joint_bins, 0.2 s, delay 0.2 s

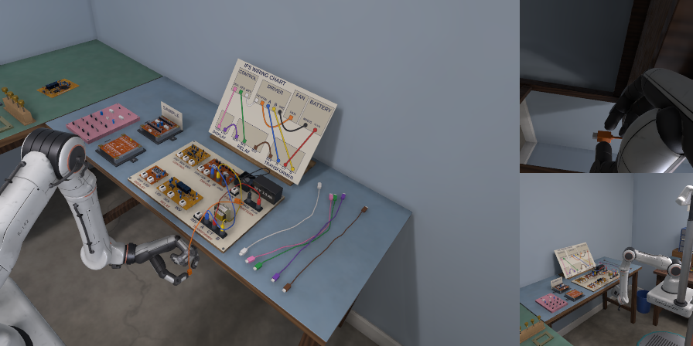R joints -29 69 110 96 -92 -38, 585 -13 664, 20 -88 -43, 97 12 20, 9, tips 24 45 155, 25 88 157, 9 62 105, -14 57 94, -31 55 84. Torso joints 502. Base. Camera 133 -521 1719, 62 42 -66, 63 -77 11

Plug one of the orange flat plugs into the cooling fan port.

128 128 128 128 128 128 1 128 128 128 128 128 128 128 128 128 128 128 128 128 128 128 128 128 128 128
